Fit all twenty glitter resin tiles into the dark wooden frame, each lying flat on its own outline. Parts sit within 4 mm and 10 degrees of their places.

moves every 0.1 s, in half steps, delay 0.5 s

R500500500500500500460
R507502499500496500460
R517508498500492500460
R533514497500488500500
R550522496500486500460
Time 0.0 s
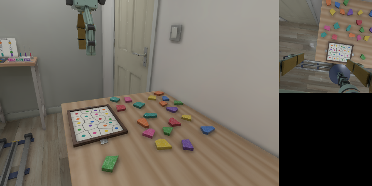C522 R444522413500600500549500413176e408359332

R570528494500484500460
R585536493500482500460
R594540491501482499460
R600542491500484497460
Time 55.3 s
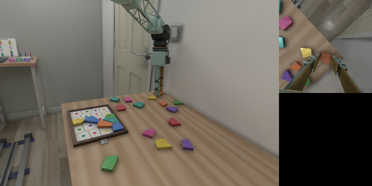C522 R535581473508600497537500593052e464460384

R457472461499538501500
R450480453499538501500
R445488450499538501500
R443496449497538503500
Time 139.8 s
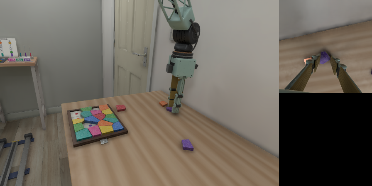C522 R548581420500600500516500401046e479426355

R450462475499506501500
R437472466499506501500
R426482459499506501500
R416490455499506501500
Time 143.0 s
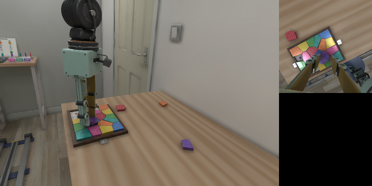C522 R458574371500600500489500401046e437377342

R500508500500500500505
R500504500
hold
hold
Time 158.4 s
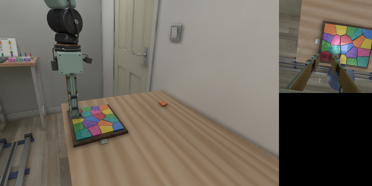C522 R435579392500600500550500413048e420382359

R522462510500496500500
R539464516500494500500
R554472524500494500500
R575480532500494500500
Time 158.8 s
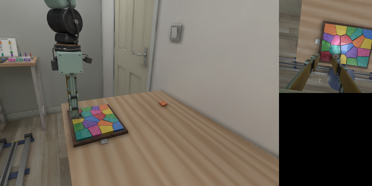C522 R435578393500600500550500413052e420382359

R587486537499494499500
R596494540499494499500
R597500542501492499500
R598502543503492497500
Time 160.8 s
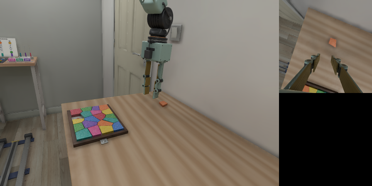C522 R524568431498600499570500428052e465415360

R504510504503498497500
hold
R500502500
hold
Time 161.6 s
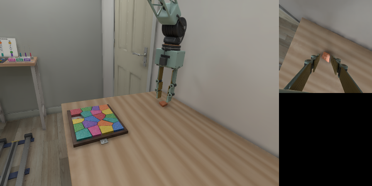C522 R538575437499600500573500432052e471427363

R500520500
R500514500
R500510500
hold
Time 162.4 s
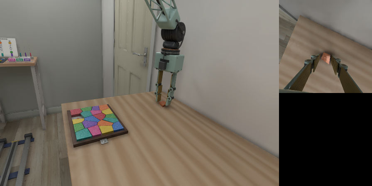C522 R538580436500600500573500432052e472430364

hold
R500498500
R500490500
R499478499500498500500
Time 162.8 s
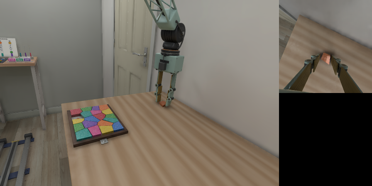C522 R538581436500600500573500431051e472430364

R490464495500490500500
R479454489500480500500
R463454480500472500500
R448458469499466501500
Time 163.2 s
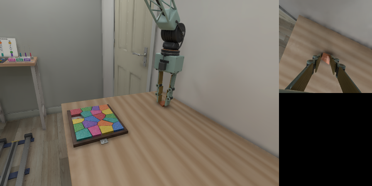C522 R538580436500600500573500431041e472429364

R431472462497464500500
R420480456499464501500
R411490451499466501500
R408496448497466503500
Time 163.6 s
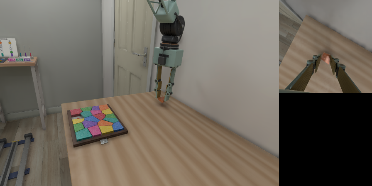C522 R535572435500600501579500439041e470423362

R406500450497464503500
R408500448497464503500
R406500447496466504500
R408500448496466504500
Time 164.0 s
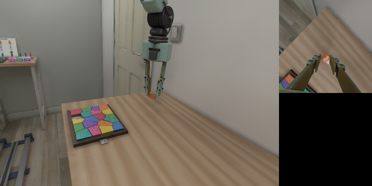C522 R519567426501600501593499463041e461408357

R408500448496464504500
R408498448496464504500
R408500448497464503500
R408502448497464503500
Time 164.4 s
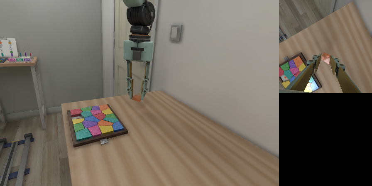C522 R499567415502600502599498489041e451394353

R408500448497466503500
R409500450496466504500
R411504451497464506500
R416512455497464506500
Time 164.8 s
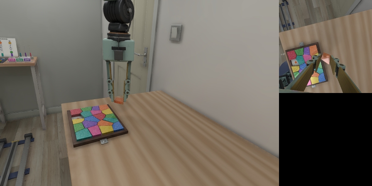C522 R479566404502600501599498516041e441385350

R428518459497466503500
R439522466497466503500
R456526475497470503500
R472524484497476503500
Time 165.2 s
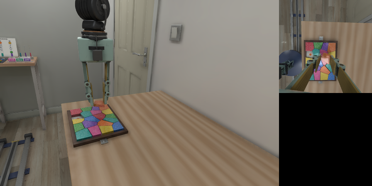C522 R459567392502600501591498542041e430377347

R488518495498486504500
hold
R501502499
R500500500
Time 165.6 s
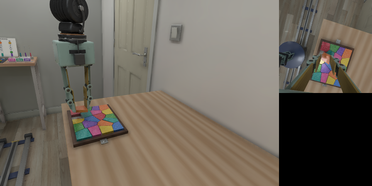C522 R443571384502600501575498566041e423375349

hold
hold
R500506500
R500512500
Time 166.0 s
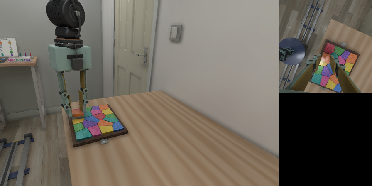C522 R441574383500600500571500570041e424377350

R500514500
R500512500
R500510500
R500508500500500500505
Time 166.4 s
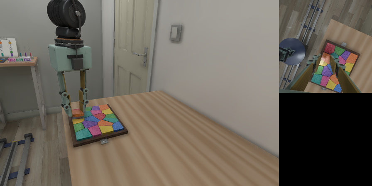C522 R441574383500600500571500570041e424377351

R500504500
hold
hold
R500498500
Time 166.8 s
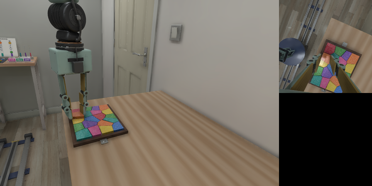C522 R441577383500600500571500570041e425379352

R500490500
R500480500
R503468503
R505458509500500500540
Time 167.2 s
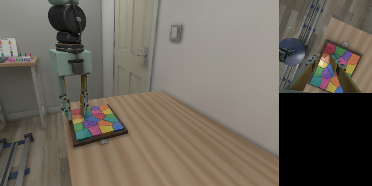C522 R441578383500600500571500570046e426380353

R512444522500500500540
R519436536500500500540
R527432551497500500540
R534434561497500500540
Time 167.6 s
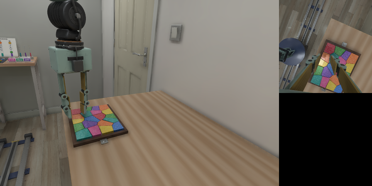C522 R441573383500600500571500570046e424377350

R536438570500500500540
R537446571500500500540
R536456567501500499540
R532468560501500499540
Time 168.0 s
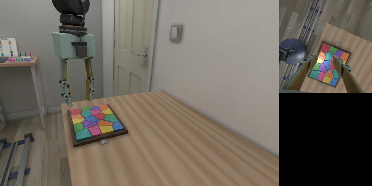C522 R445562389500600500571500570077e421371345

R525478545503500500534
R518488535
R510494518
hold
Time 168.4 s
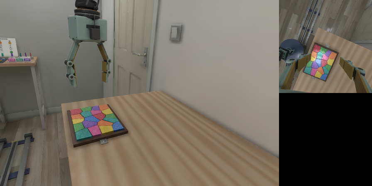C522 R452549403500600499571501570135e419369342

hold
hold
hold
hold
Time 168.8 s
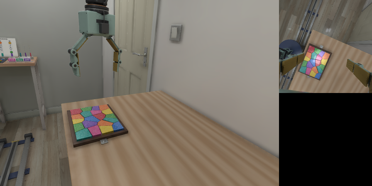C522 R457544412499600499571501570176e421371344

hold
hold
hold
hold
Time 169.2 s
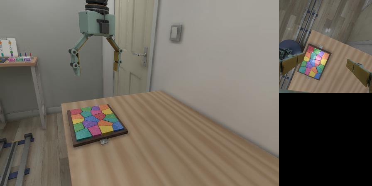C522 R457544412500600500571500570176e421371344

hold
hold
hold
hold
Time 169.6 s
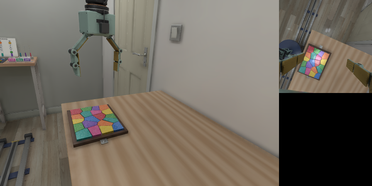C522 R457544412500600500571500570176e421371344

hold
hold
hold
hold
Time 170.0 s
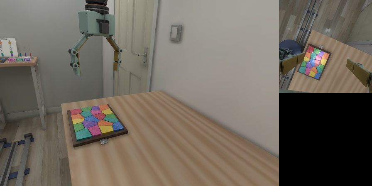C522 R457544412500600500571500570176e421371344

done
